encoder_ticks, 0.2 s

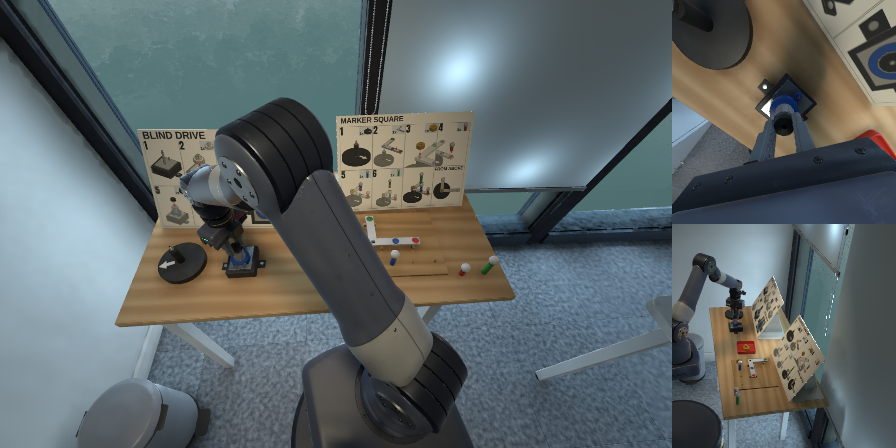R joints -36 46 77 0 56 165, 474 297 100, 1 1 -100, 77 -64 0, 25. Torso joints 461. Head -14 52. Camera 14 136 719, 60 -15 -79, -24 -97 0
1644,2567,2928,2051,2688,3931,25,461,1888,2640

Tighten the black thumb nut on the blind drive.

1643,2568,2928,2050,2688,3932,19,461,1888,2640
